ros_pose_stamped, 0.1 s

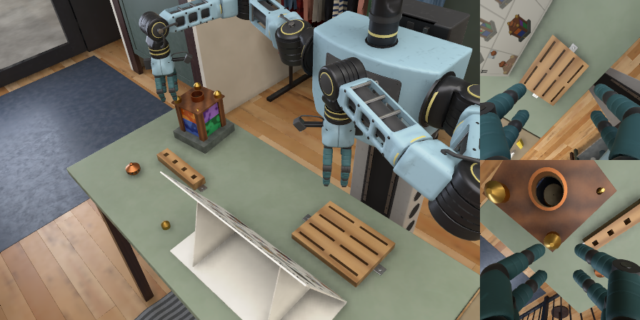R 296 -571 192, 2 -1 -100, 61 80 0, 34, tips 19 -25 130, 19 25 131, -19 25 131, -19 -25 131. L 252 51 251, 0 0 -100, -78 -63 0, 79, tips 19 48 131, 19 -48 131, -19 -48 131, -19 48 131. Base. Camera 802 453 895, -44 -60 -67, -75 65 -10
right_pose: {position: {x: 0.2964, y: -0.5708, z: 0.1921}, orientation: {x: 0.320, y: 0.947, z: -0.001, w: 0.009}}
right_gripper: {position: 0.0337}
right_thumb: {thumb_x: 0.0190, thumb_y: -0.0249, thumb_z: 0.1305}
right_index: {index_x: 0.0186, index_y: 0.0251, index_z: 0.1308}
right_middle: {middle_x: -0.0186, middle_y: 0.0245, middle_z: 0.1309}
right_ring: {ring_x: -0.0186, ring_y: -0.0246, ring_z: 0.1308}
left_pose: {position: {x: 0.2516, y: 0.0513, z: 0.2511}, orientation: {x: -0.902, y: 0.433, z: 0.002, w: 0.001}}
left_gripper: {position: 0.0794}
left_thumb: {thumb_x: 0.0190, thumb_y: 0.0478, thumb_z: 0.1308}
left_index: {index_x: 0.0186, index_y: -0.0479, index_z: 0.1313}
left_middle: {middle_x: -0.0186, middle_y: -0.0479, middle_z: 0.1311}
left_ring: {ring_x: -0.0186, ring_y: 0.0480, ring_z: 0.1309}
base: {forward: 0.0000, left: 0.0000, turn_left: 0.000}

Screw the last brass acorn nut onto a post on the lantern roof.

right_pose: {position: {x: 0.3414, y: -0.5236, z: 0.2002}, orientation: {x: 0.266, y: 0.964, z: -0.001, w: 0.008}}
right_gripper: {position: 0.0338}
right_thumb: {thumb_x: 0.0190, thumb_y: -0.0249, thumb_z: 0.1304}
right_index: {index_x: 0.0186, index_y: 0.0252, index_z: 0.1307}
right_middle: {middle_x: -0.0186, middle_y: 0.0247, middle_z: 0.1309}
right_ring: {ring_x: -0.0186, ring_y: -0.0245, ring_z: 0.1307}
left_pose: {position: {x: 0.2522, y: 0.0513, z: 0.2511}, orientation: {x: -0.902, y: 0.433, z: 0.002, w: 0.000}}
left_gripper: {position: 0.0797}
left_thumb: {thumb_x: 0.0189, thumb_y: 0.0480, thumb_z: 0.1308}
left_index: {index_x: 0.0186, index_y: -0.0476, index_z: 0.1310}
left_middle: {middle_x: -0.0186, middle_y: -0.0486, middle_z: 0.1309}
left_ring: {ring_x: -0.0186, ring_y: 0.0486, ring_z: 0.1306}
base: {forward: -0.0001, left: -0.0001, turn_left: 0.000}
